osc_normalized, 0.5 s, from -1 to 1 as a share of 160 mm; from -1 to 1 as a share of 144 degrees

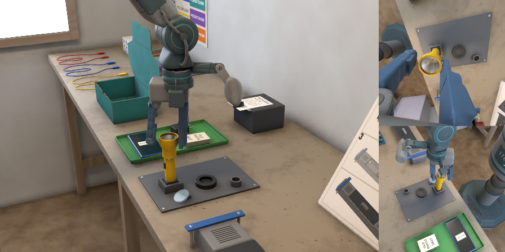R 585 -39 128, -1 0 -100, 87 -49 -1, 54. Camera 209 -918 590, 38 83 -41, 90 -43 -2

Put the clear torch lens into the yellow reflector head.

[0.004, -0.019, 0.146, -0.011, -0.025, 0.032, -0.06]
